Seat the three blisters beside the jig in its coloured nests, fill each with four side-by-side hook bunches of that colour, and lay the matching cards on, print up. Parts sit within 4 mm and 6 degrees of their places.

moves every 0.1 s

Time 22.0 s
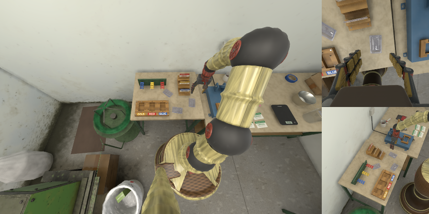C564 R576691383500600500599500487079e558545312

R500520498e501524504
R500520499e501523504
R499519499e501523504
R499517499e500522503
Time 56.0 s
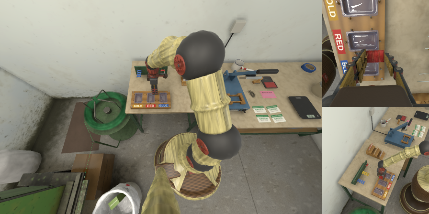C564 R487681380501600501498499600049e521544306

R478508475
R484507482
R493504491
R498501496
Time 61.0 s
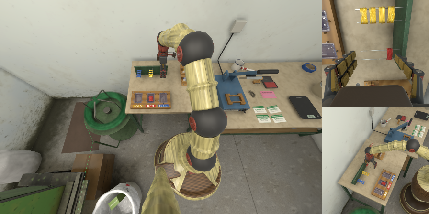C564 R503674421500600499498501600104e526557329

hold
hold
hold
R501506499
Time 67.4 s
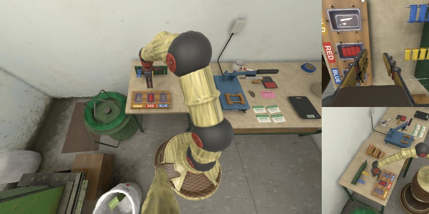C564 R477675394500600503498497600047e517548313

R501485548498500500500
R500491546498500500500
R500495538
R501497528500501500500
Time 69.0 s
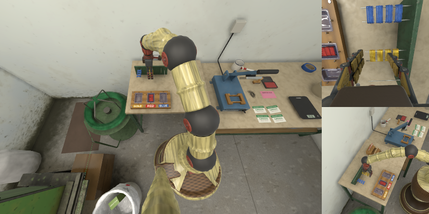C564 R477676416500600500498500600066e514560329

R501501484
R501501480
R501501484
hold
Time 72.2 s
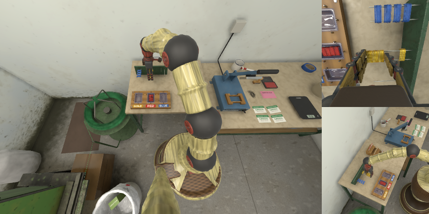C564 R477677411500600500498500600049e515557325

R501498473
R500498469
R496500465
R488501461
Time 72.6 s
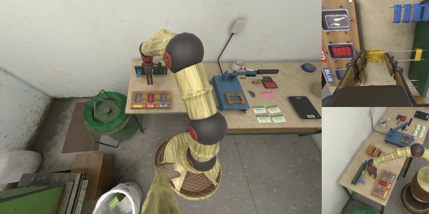C564 R476677399500600500498500600049e515552318

R478504460
R471506462
R468507464
R468507464
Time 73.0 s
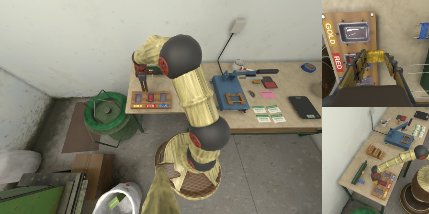C564 R466679384501600501498499600049e511549311

R470508466
R472508468
R478508475
R484507482
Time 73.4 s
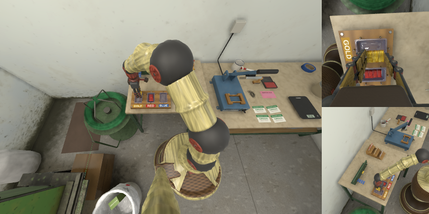C564 R454683372501600501498499600049e506550307

R492504490
hold
hold
hold
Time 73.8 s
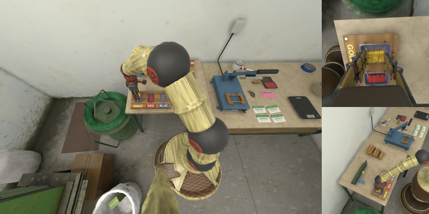C564 R452685370501600500498500600049e505550306

hold
R501505500
R500512501
R501515501
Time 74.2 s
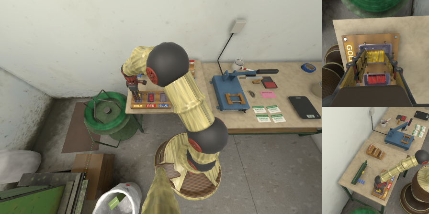C564 R452687370500600500498500600049e503551307

R500512500
R501509499
R501506499500500501504
hold
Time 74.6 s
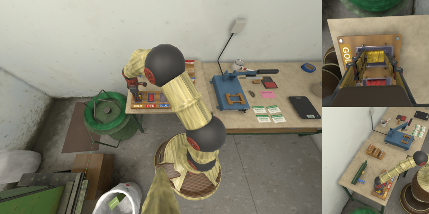C564 R452692370500600500498500600049e502553309

hold
R501498499
hold
hold
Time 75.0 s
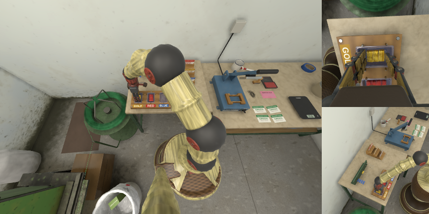C564 R452693370500600500498500600053e502554309

hold
R501498500495500500500
R501497500489500500500
R501497499487500500500
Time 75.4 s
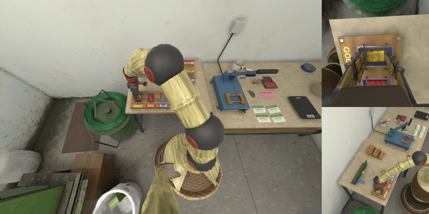C564 R452692371500600496498504600053e502555312

R501497497488500500500
R502497494493500500500
R502497494
R501497495
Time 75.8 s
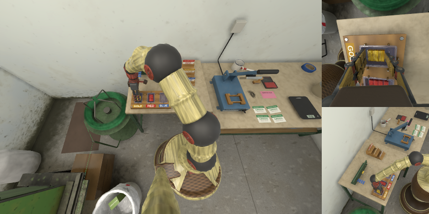C564 R452692369500598482498518598053e502557315

R501497497
R501495500
R501491501
R501491501
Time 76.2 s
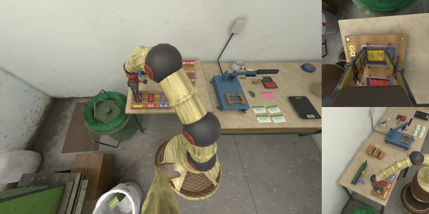C564 R452690369500598482498518598053e502557315

hold
hold
hold
R501491499
R502483501500500500540
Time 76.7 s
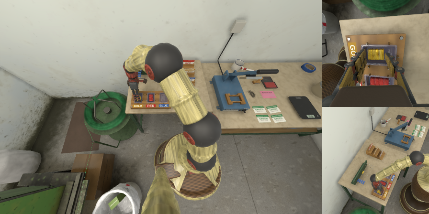C564 R452689369500598482498518598053e502556314

R508477513501500500540
R515478526502500500540
R520479539504500500540
R523481545505500500540
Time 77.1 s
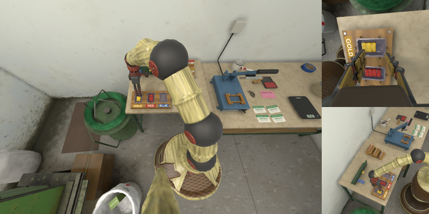C564 R456681378500599485498515599055e506554316

R525482548506500500540
R525483549506500500540
R526485550506500500533
R526490549505500500500
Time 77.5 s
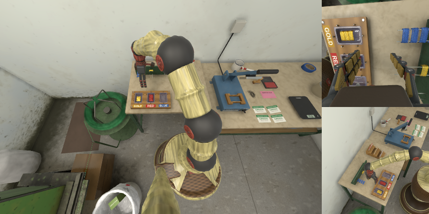C564 R465675396500600491498509600083e510556322

R525494548506500500500
R523496546506500499500
R520498537505500499500
R515498528
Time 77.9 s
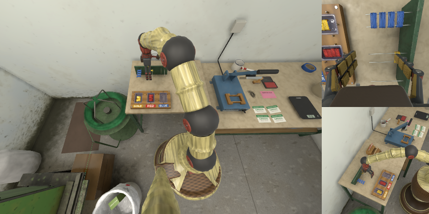C564 R474673415500600497498503600103e513561329

R509498514502500500500
hold
hold
hold
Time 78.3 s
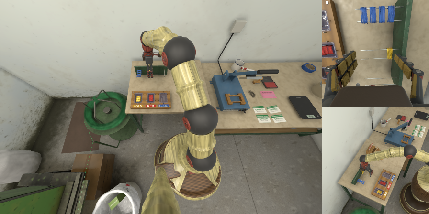C564 R477673420500600499498501600103e514562331

hold
R500506500
R500512501
R500514500500501500500
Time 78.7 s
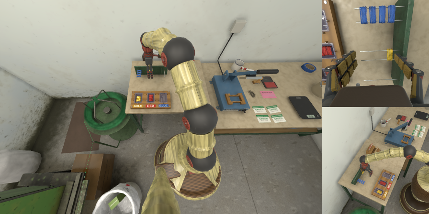C564 R477676421500600499498501600103e514563332

R501509499501501501460
R501504494501500501460
R502500490500500500460
R501498488500500500500
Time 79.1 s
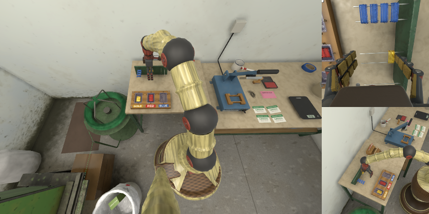C564 R477679419500600500499500600100e514563331

R501498487500500500460
R501497487500500500460
R501495487500500500460
R501494487500500500460
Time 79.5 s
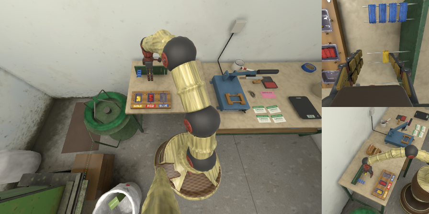C564 R477679415500600500499500600068e514560328

R501494488500500500460
R501494492500500500460
R501495496499500500465
hold
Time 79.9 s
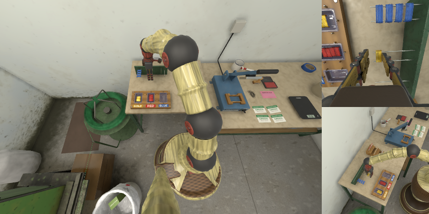C564 R477677412500600500499500600031e515558326

hold
hold
hold
R501497498
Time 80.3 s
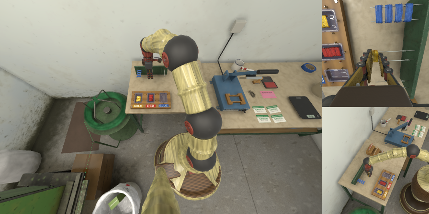C564 R477677411500600499499501600016e515558326

R501496497
R501496493
R501497490
R501498486
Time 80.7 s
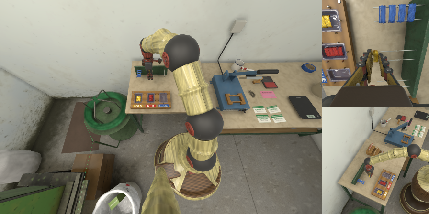C564 R477676409500600500499500600016e515557324

R500499482
R492501470
R483504459
R471506455
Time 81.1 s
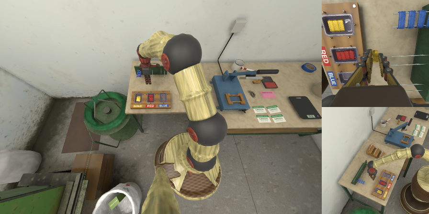C564 R472678396500600500499500600016e514553318

R463509457
R460511461
R462512464
R470512470500500501500
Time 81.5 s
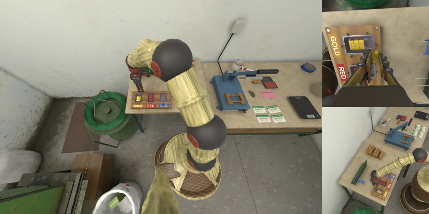C564 R456683381501600500499500600016e507552312

R478510478
R489505488
hold
R501499499
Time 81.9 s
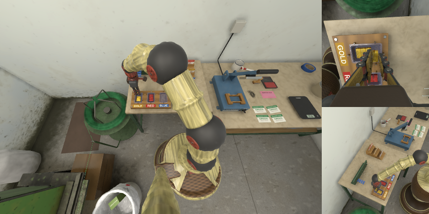C564 R452685377500600500499500600016e504553310

hold
hold
R500504498504500500500
R499510498507499500500
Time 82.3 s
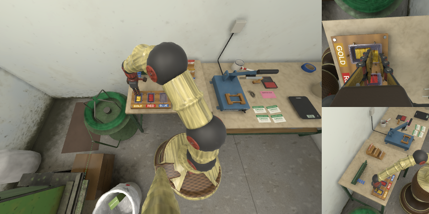C564 R452687377500600503499497600016e504553310

R500512497506499500500
R500508499
R502504498
R502501495500500500504
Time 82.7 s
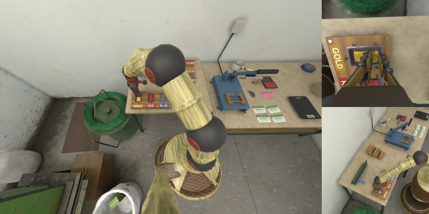C564 R452691376500600507498493600016e503554309

R501498496
hold
R501499500
R501499500
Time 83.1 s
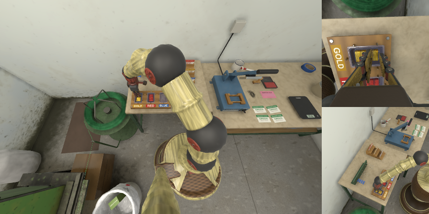C564 R452691376500600507498493600021e503553309

hold
hold
hold
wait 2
R501490499
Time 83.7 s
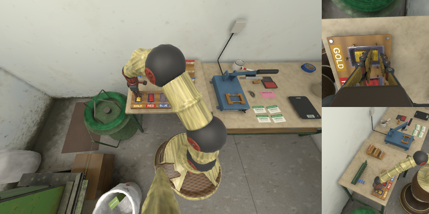C564 R452691376500600507498493600021e503553309

R501482501500500500540
R501475511499500500540
R501474523498501500540
R500473536498501500540
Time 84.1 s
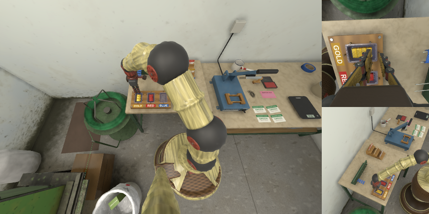C564 R451681382500600505499495600021e504552310

R500473543498500500540
R501475547498500500540
R501478548498500500540
R501485548498500500539
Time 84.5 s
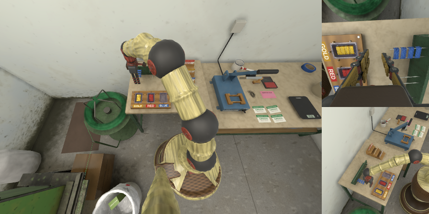C564 R451673401500600502499498600039e504557319

R500490546
R500495538499500500500
R500497528
R501498514
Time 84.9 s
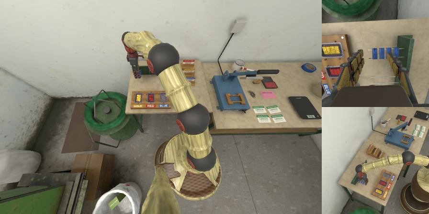C564 R451671415501600499499501600066e502566329

hold
R501497499501500501500
hold
hold
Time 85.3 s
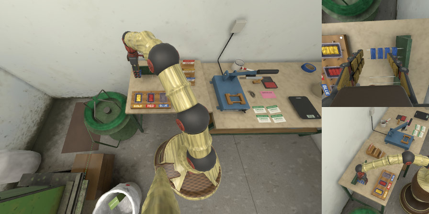C564 R451671416500600500499500600066e502567330

R501506500
R502512499
R502513499
R501508499
